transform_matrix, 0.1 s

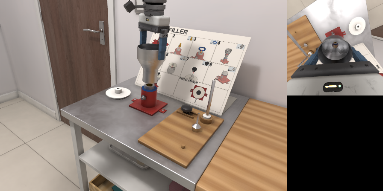R 660 263 1063, -1 0 -100, -32 95 0, 99. Camera 455 -395 1241, 24 86 -45, 97 -25 3
matrix: -0.949 -0.315 -0.009 0.660 -0.315 0.949 -0.002 0.263 0.009 0.001 -1.000 1.063; gripper: 0.099

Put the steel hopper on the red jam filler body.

matrix: -0.947 -0.320 -0.008 0.659 -0.320 0.947 -0.001 0.263 0.008 0.001 -1.000 1.059; gripper: 0.089
